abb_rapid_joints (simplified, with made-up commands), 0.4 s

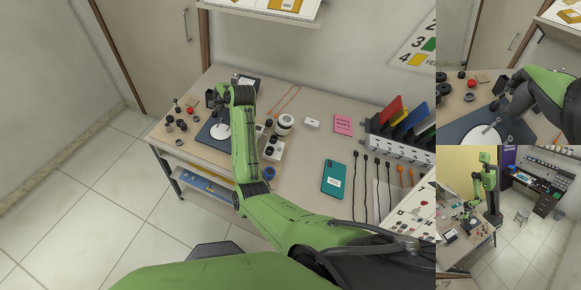R joints 31 -9 96 -74 0, 663 -66 119, 26 15 -95, 96 4 27, 31, tips 15 24 124, 23 70 125, 7 70 125, -10 40 66. Torso joints 699. Base. Camera 122 -8 603, 57 -6 -82, -11 -99 0
MoveAbsJ [30.8,-9.2,95.7,-73.8,-0.1], v10, fine, tool0;
g_MoveTo 31.4;
Set_thumb [14.6,23.7,124.4];
Set_index [23.4,69.6,125.1];
Set_middle [6.6,70.5,125.1];
Set_ring [-9.8,40.3,65.9];
Set_torso [698.9];
Set_base [0.0,0.0,0.0];

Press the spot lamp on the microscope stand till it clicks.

MoveAbsJ [30.4,-9.3,95.0,-72.8,-0.5], v20, fine, tool0;
Set_thumb [14.7,23.5,124.4];
Set_index [23.4,70.0,125.0];
Set_middle [6.7,70.7,125.0];
Set_ring [-9.8,40.3,66.0];
